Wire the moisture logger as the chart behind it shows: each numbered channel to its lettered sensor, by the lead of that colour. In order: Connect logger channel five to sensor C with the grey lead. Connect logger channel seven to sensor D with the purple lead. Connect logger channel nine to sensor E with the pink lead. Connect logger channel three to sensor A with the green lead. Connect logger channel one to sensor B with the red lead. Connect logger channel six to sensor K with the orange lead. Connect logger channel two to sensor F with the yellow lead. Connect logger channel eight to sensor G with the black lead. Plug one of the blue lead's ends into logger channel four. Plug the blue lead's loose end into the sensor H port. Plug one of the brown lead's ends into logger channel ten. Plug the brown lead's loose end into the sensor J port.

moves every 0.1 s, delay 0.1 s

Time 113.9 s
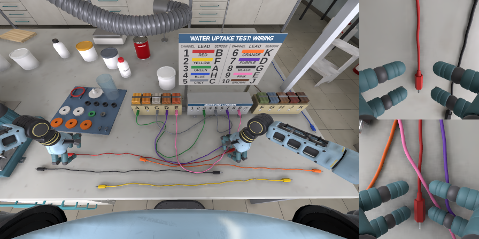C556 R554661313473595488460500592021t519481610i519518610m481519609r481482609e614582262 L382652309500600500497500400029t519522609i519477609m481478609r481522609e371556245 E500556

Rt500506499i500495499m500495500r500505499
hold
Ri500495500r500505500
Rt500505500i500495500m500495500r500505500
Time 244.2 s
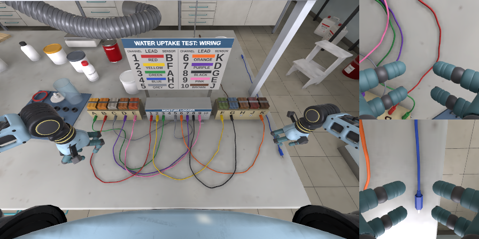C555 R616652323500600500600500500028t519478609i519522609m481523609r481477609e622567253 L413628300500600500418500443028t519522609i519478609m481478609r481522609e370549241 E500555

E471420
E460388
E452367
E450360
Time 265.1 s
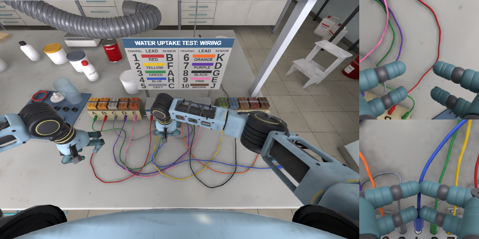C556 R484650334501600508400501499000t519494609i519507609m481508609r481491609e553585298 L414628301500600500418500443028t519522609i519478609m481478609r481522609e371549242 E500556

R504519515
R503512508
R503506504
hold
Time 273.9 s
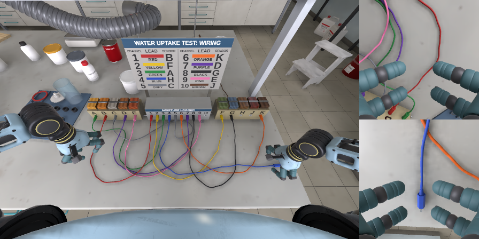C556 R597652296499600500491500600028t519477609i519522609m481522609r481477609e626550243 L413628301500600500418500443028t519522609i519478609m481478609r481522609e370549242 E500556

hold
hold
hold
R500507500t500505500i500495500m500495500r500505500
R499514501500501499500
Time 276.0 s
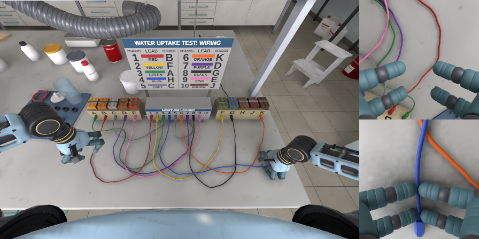C555 R596664297500600500493500600001t519490606i519507605m481509606r481491606e625559247 L414628301500600500418500443028t519522609i519478609m481478609r481522609e370549242 E500556

R499487499t500501500i500499500m500497499r500503499
R498480499t500500501i500500501m500499500r500501500
R495472499
R492468498m500498500r500502500
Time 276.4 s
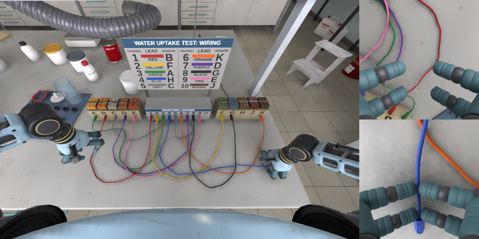C556 R596660297500600500493500600001t519491607i519507606m481509607r481491607e625556246 L413628301500600500418500443028t519522609i519478609m481478609r481522609e370549242 E500556

R491470498t500501500i500498500m500497499r500503499
R491475499t500502499i500497499m500496498r500504498
R494484499t500503499m500495497r500505497
Ri500496498
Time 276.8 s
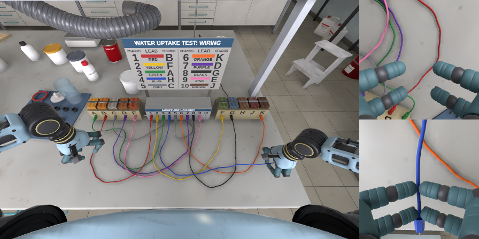C556 R593651297500600501493499600001t519491608i519507607m481509608r481491608e626551244 L413628301500600500418500443028t519522609i519478609m481478609r481522609e370549242 E500556

Rm500495497r500505497
Rt500503499m500494497r500506497
hold
Rt500503498
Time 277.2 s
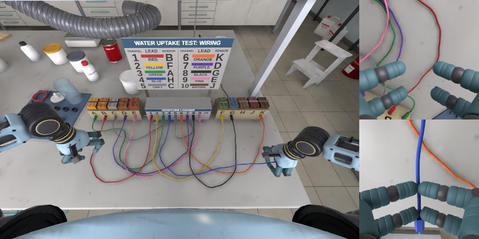C556 R592649297500600500493500600000t519491608i519507607m481509608r481491608e626550243 L413628301500600500418500443028t519522609i519478609m481478609r481522609e370549242 E500556

Rt500502499i500498499m500496498r500504498
R499499499
R498496501500497499500
R497491503500493499500
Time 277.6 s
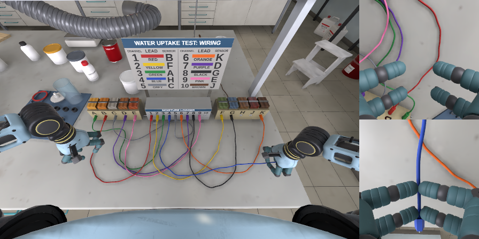C556 R592649297500600500492500600000t519492608i519507608m481509609r481491609e626550243 L413628301500600500418500443028t519522609i519478609m481478609r481522609e370549242 E500556

R495485505500488498500
R493480507500484498500
R492477509500481498500
R491475510500480499500
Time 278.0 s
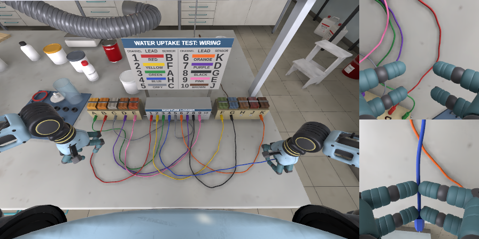C556 R590643299502600501477500597000t519492608i519507608m481509609r481491609e626550243 L413628301500600500418500443028t519522609i519478609m481478609r481522609e370549242 E500556

R492475510500479499500
R492476511500479499500
R492478511501479498500
R492480512501480498500
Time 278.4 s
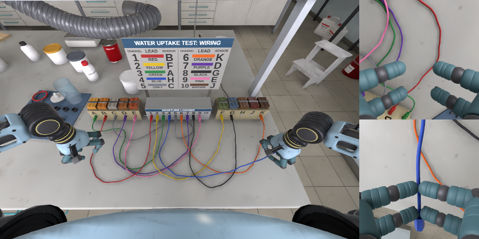C556 R588637302503600501458500591000t519492608i519507608m481509609r481491609e626550244 L413628301500600500418500443028t519522609i519478609m481478609r481522609e370549242 E500556

R492485513501480498500
R492488514501480499500
R493493515501479499500
R493496516501479499500
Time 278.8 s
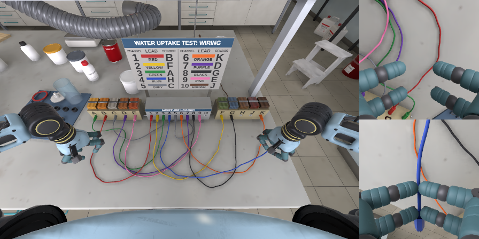C556 R586632307504600503438500579000t519492608i519507608m481509609r481491609e626552246 L414628301500600500418500443028t519522609i519478609m481478609r481522609e370549242 E500556

R493499516501479498500
R493501517502479499500
R493501518502479499500
R493501518502479499500
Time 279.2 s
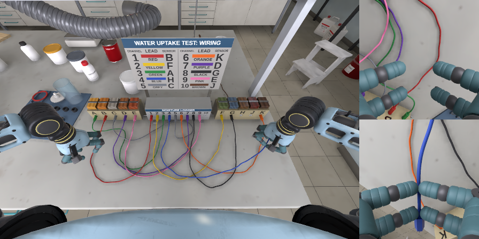C556 R583632312504600505422500562000t519492608i519507608m481509609r481491609e625556249 L413628301500600500418500443028t519522609i519478609m481478609r481522609e370549242 E500556

R493501518501480499500e496512514
R494501518501480499500e495511515
R494501518501480500500e495510514
R493501518501479500500e495511513
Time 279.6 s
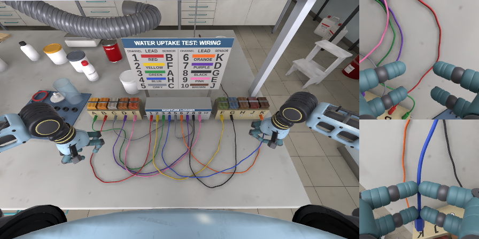C556 R581632319504600507410500543000t519492608i519507608m481509609r481491609e623561254 L413628301500600500418500443028t519522609i519478609m481478609r481522609e370549242 E500556

R493501518500479500500e494512514
R494501518500479500500e493512515
R494501519500480500500e493511515
R494503519501481500500
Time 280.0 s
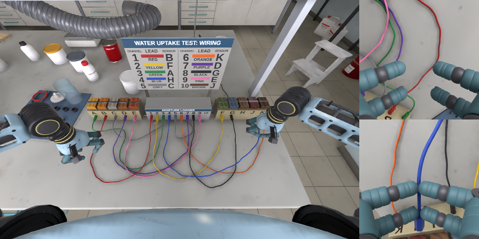C556 R579633325502600508402500521000t519492608i519507608m481509609r481491609e622564258 L413628301500600500418500443028t519522609i519478609m481478609r481522609e370549242 E500556

R495512520501483500500
R496523520501486500500
R497531519
R499535516500495500500
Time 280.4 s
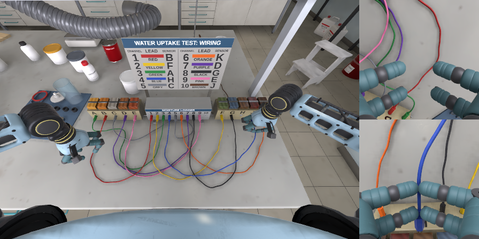C556 R577637332500600508400500502000t519492608i519507608m481509609r481491609e619568263 L414628301500600500418500443028t519522609i519478609m481478609r481522609e370549242 E500556

R500536514
R500537512
R500534510
R500529508
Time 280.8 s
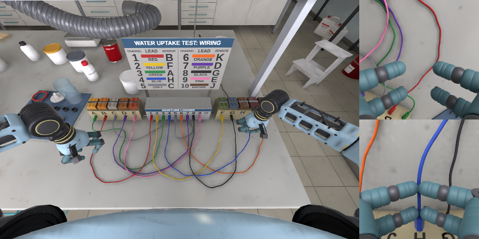C556 R577650337500600507400500499000t519492608i519507608m481509609r481491609e614576268 L414628301500600500418500443028t519522609i519478609m481478609r481522609e370549242 E500556

R500519505
hold
hold
hold
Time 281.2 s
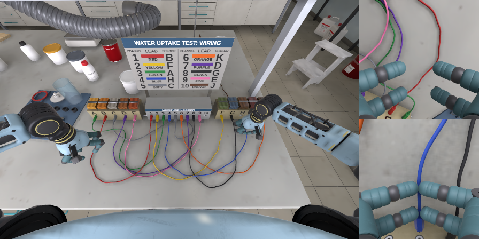C556 R577655338500600508400500500000t519492608i519507608m481509609r481491609e612578269 L414628301500600500418500443028t519522609i519478609m481478609r481522609e370549242 E500556

hold
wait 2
R501500501
R501499503501500500500
R500499505
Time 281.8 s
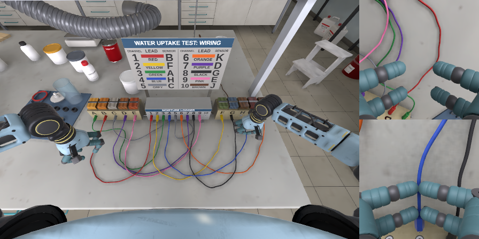C556 R577655339500600508400500500000t519492608i519507608m481509609r481491609e612578269 L414628301500600500418500443028t519522609i519478609m481478609r481522609e370549242 E500556

R500498506
R500498506
R500498507501501500500
R500498507
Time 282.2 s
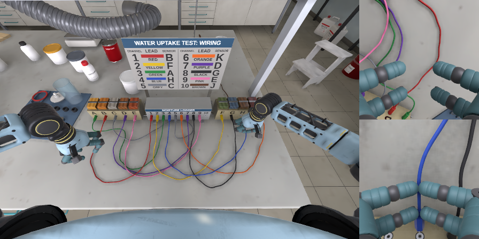C556 R577655341500600509400500500000t519492608i519507608m481509609r481491609e611579270 L414628301500600500418500443028t519522609i519478609m481478609r481522609e370549242 E500556

R500499507
R501499506
R501500506
R500500506
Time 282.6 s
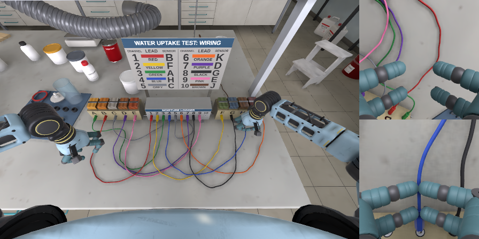C556 R577654343500600509400500501000t519492608i519507608m481509609r481491609e610579272 L414628301500600500418500443028t519522609i519478609m481478609r481522609e370549242 E500556

R500500506
R500500507
R500500507
R500500509
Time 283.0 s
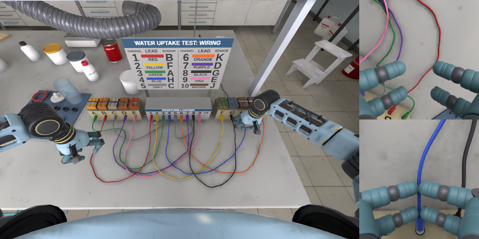C555 R577655346500600509400500500000t519492608i519507608m481509609r481491609e609580273 L414628301500600500418500443028t519522609i519478609m481478609r481522609e371549242 E500556

R500500508
R500499509
R501499510
R501499511
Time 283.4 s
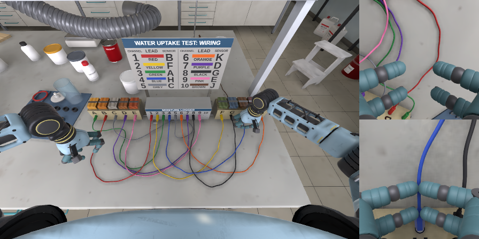C555 R577655348500600509400500500000t519492608i519507608m481509609r481492609e608580275 L414628301500600500418500443028t519522609i519478609m481478609r481522609e371549243 E500556

hold
hold
Ri500497499
Ri500496498m500495497r500505497
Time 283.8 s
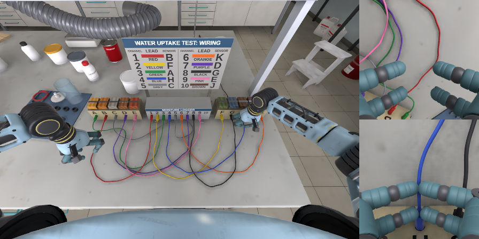C555 R577655349500600510400500500000t519492608i519507608m481509609r481492608e607581277 L414628301500600500418500443028t519522609i519478609m481478609r481522609e371549243 E500556

hold
Rt500503498i500495497m500494496r500506496
R501500503499500500500m500493496r500507496
R501499500498500500500t500504497m500493495
Rt500502498i500498498m500496497r500504497
R501499500t500497500i500503500m500501499r500498499
Rt500494501i500508501m500506500r500494500
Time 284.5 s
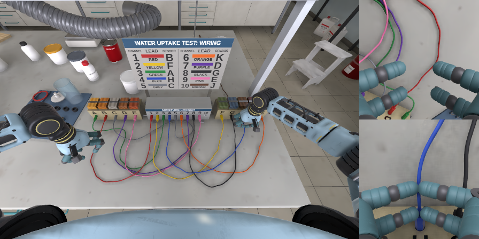C555 R577655348500600509400500500000t519492608i519507608m481509609r481492609e607580276 L414628301500600500418500443028t519522609i519478609m481478609r481522609e371549243 E500556

Rt500493501i500508502m500506501r500493501
Ri500507501m500506501r500493501
Rt500498500i500503501m500505501r500496501
Rm500503500r500499500
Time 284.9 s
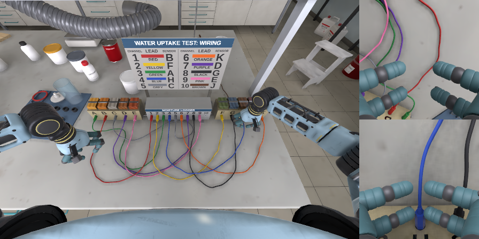C556 R578655348500600508400500500012t519485609i519514609m481514609r481486609e607580275 L414628301500600500418500443028t519522609i519478609m481478609r481522609e371549242 E500556

Rm500501500
R500493496m500499500
R500485493499500500500
R500475484499501500500
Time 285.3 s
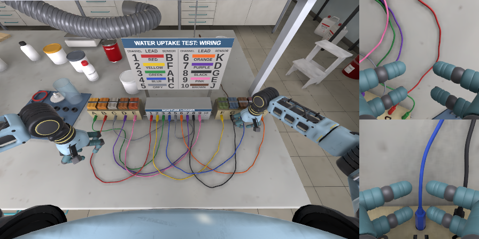C556 R578654347500600508400500500014t519485609i519515609m481517609r481485609e607580275 L413628301500600500418500443028t519522609i519478609m481478609r481522609e370549242 E500556

R500470474498502500500t500495500i500505500m500504500r500495500
R499471469498507500500t500493500i500507500m500507500r500493500
R498475469498513500500
R497483476498519501500t500496500
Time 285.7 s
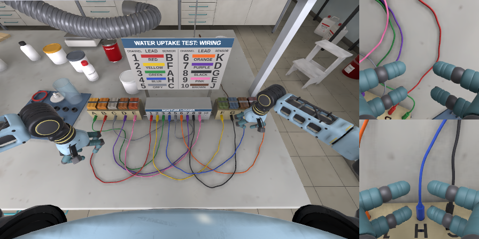C556 R577646341501600507400500503020t519481609i519518610m481518609r481482609e612576270 L414628301500600500418500443028t519522609i519478609m481478609r481522609e370549242 E500556

R497489483498522501500
R496493488497523501500e502496499
R497495490497524501500
R496495491498524501500
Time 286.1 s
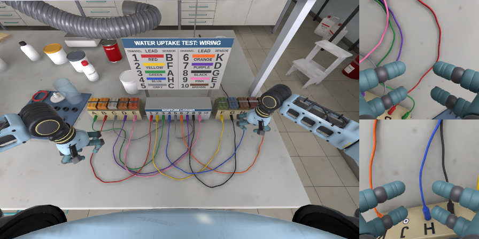C556 R576641335501600505403500525028t519477609i519522610m481523609r481478609e615574267 L414628301500600500418500443028t519522609i519478609m481478609r481522609e370549242 E500556

R497496491498524501500
R497496491499524501500
R497496491498523501500
R497496492499523501500
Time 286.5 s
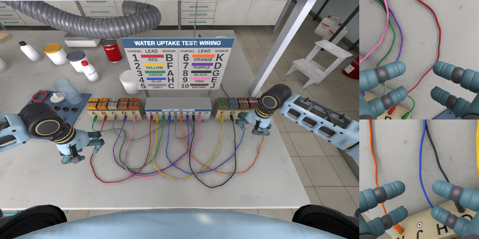C556 R575640332501600502413500549028t519477609i519522610m481523609r481478609e615573267 L414628301500600500418500443028t519522609i519478609m481478609r481522609e370549242 E500556

R497496492499524501500
R498496493499524501500
R498495493499524501500
R498496493500523501500
